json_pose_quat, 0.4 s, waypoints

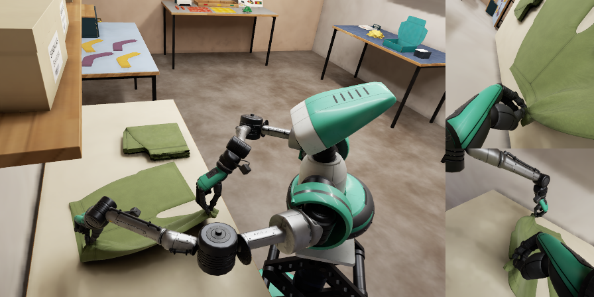R 381 164 993, -14 14 -98, 80 60 -2, 0, tips 19 45 122, 26 56 126, 6 51 123, -10 43 56, -22 42 51. L 702 363 903, 14 25 -96, -70 71 8, 0, tips 18 -50 120, 25 -59 126, 5 -45 120, -10 -43 56, -22 -42 51. Base. Camera 177 905 1748, 20 -81 -56, -95 -30 9
{"right": {"position": [0.381, 0.164, 0.993], "rotation": [0.094, -0.448, -0.888, -0.034], "gripper": 0.000, "thumb": [0.019, 0.045, 0.122], "index": [0.026, 0.056, 0.126], "middle": [0.006, 0.051, 0.123], "ring": [-0.010, 0.043, 0.056], "little": [-0.022, 0.042, 0.051]}, "left": {"position": [0.702, 0.363, 0.903], "rotation": [0.112, -0.373, 0.917, 0.091], "gripper": 0.000, "thumb": [0.018, -0.050, 0.120], "index": [0.025, -0.059, 0.126], "middle": [0.005, -0.045, 0.120], "ring": [-0.010, -0.043, 0.056], "little": [-0.022, -0.042, 0.051]}, "base": [0.000, 0.000, 0.000]}

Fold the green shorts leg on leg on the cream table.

{"right": {"position": [0.395, 0.148, 1.013], "rotation": [0.111, -0.457, -0.881, -0.043], "gripper": 0.001, "thumb": [0.022, 0.081, 0.099], "index": [0.019, 0.034, 0.115], "middle": [0.004, 0.036, 0.113], "ring": [-0.011, 0.043, 0.056], "little": [-0.021, 0.042, 0.051]}, "left": {"position": [0.707, 0.355, 0.912], "rotation": [0.118, -0.364, 0.918, 0.108], "thumb": [0.021, -0.081, 0.100], "index": [0.019, -0.033, 0.115], "middle": [0.005, -0.036, 0.114], "little": [-0.021, -0.042, 0.051]}}
